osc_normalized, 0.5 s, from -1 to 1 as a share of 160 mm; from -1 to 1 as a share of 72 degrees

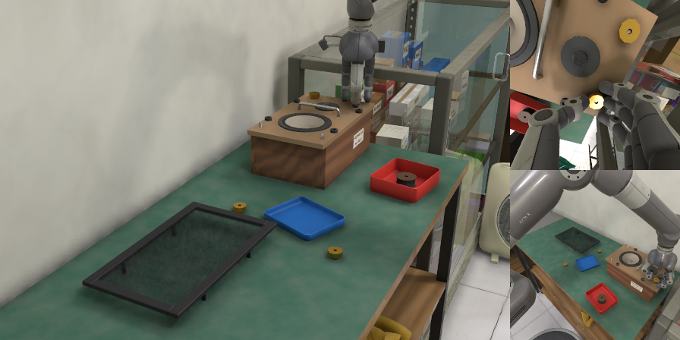R 524 -455 148, 0 -3 -100, 7 -100 3, 23, tips 0 -22 175, 30 15 176, 0 24 178, -30 17 177. Base. Camera 378 1218 683, 22 -88 -41, -97 -24 -1

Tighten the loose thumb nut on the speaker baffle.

[0.009, -0.005, 0.000, -0.001, -0.002, -0.808, 0.89, 0.000, 0.000, 0.000, 0.000, 0.000, 0.000, 0.000, 0.000, 0.000, 0.000, 0.000, 0.000, 0.000, 0.000, 0.000]
